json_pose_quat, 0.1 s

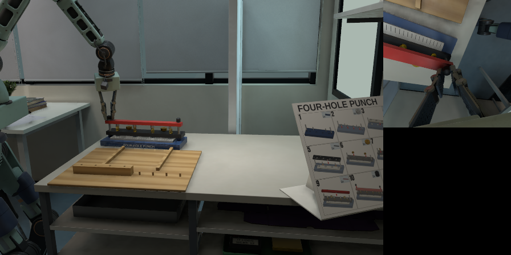R 427 176 128, -7 25 -96, -96 -29 0, 17. Base. Camera 684 -1317 439, 6 97 -25, 100 -7 -2
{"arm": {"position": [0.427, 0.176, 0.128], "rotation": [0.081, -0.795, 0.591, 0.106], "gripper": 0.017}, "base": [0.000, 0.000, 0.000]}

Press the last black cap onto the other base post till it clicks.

{"arm": {"rotation": [0.079, -0.795, 0.592, 0.106], "gripper": 0.000}}
